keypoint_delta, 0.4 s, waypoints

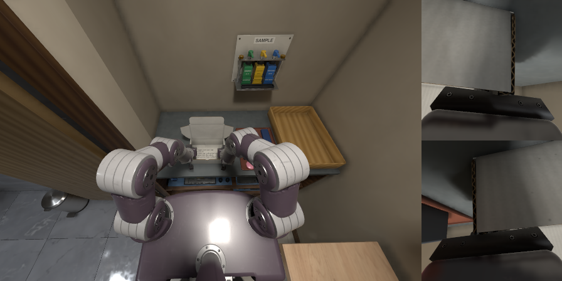R 89 826 479, 1 74 67, -100 3 -2, 14. L -136 828 482, -2 75 66, -100 -2 -1, 14. Base. Camera 1708, 0 83 55, 100 0 0

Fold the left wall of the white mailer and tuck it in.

R499504499498496503507497503 L499520494503496505494497505 B500500500
